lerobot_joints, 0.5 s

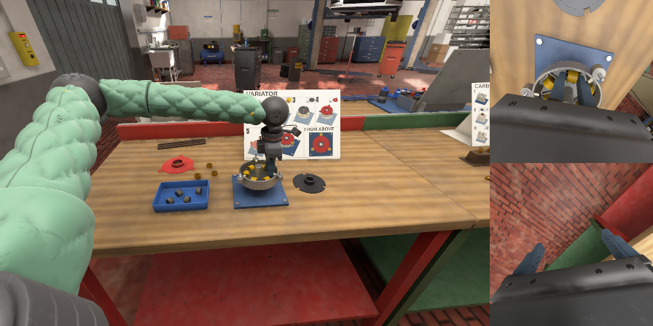R joints 114 78 -99 107 -81 102 -151, 661 -560 223, 0 0 -100, 0 100 0, 110. L joints 106 57 -108 114 -84 83 1, 707 286 82, 0 0 -100, -81 -58 0, 23. Torso joints 623. Head 31 32. Camera 138 44 503, 72 43 -54, 51 -86 -1
{"right_j1.pos": 114.0, "right_j2.pos": 78.0, "right_j3.pos": -99.4, "right_j4.pos": 106.7, "right_j5.pos": -81.3, "right_j6.pos": 101.8, "right_j7.pos": -150.8, "right_grip.pos": 100, "left_j1.pos": 106.3, "left_j2.pos": 56.8, "left_j3.pos": -107.5, "left_j4.pos": 114.1, "left_j5.pos": -83.9, "left_j6.pos": 82.7, "left_j7.pos": 1.2, "left_grip.pos": 21, "t1.pos": 622.6, "pan.pos": 30.7, "tilt.pos": 32.1}

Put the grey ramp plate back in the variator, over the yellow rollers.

{"right_j1.pos": 114.0, "right_j2.pos": 78.1, "right_j3.pos": -99.3, "right_j4.pos": 106.8, "right_j5.pos": -81.3, "right_j6.pos": 101.8, "right_j7.pos": -150.8, "right_grip.pos": 100, "left_j1.pos": 107.9, "left_j2.pos": 56.8, "left_j3.pos": -105.9, "left_j4.pos": 113.9, "left_j5.pos": -81.9, "left_j6.pos": 85.2, "left_j7.pos": 1.0, "left_grip.pos": 21, "t1.pos": 622.8, "pan.pos": 30.6, "tilt.pos": 32.1}
